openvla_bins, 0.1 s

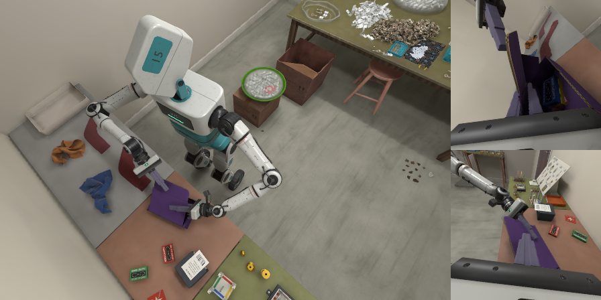R -296 189 1104, 53 80 26, -78 59 -22, 0. L -274 295 1161, -95 0 32, 32 -21 92, 11. Base. Camera 1280, -7 -43 -90

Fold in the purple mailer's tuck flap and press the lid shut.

137 131 126 129 130 129 0 128 128 128 128 128 128 1 128 128 128
